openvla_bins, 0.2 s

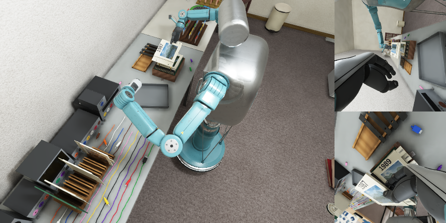R 29 -493 1424, -35 79 -50, -4 52 85, 1, tips 15 37 124, 24 51 125, 6 53 125. L -196 -130 1047, -44 -7 89, -65 72 -26, 15, tips 15 -32 124, 23 -62 125, 7 -62 125. Base. Camera 1110, 5 -55 -83

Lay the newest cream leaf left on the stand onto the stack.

128 128 128 128 128 128 1 128 128 128 128 128 128 128 128 128 128 128 128 128 128 128 39 128 128 128 128 128 128 128 128 128 127 110 124
